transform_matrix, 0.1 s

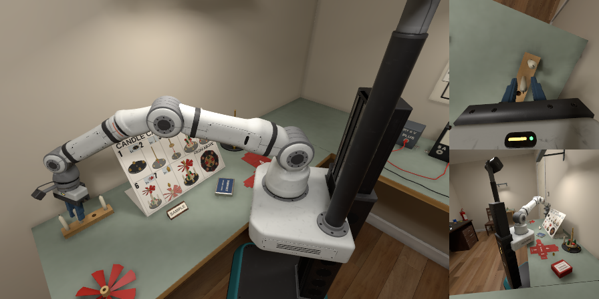R 774 210 61, 3 17 -99, 98 -20 0, 29. Base. Camera 156 649 725, 15 -80 -58, -98 -18 -1
matrix: 0.198 0.980 0.032 0.774 0.965 -0.201 0.167 0.210 0.170 -0.002 -0.985 0.061; gripper: 0.029
base: 0.000 0.000 0.000

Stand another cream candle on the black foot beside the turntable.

matrix: 0.206 0.978 0.033 0.774 0.964 -0.208 0.167 0.210 0.170 -0.002 -0.985 0.061; gripper: 0.010
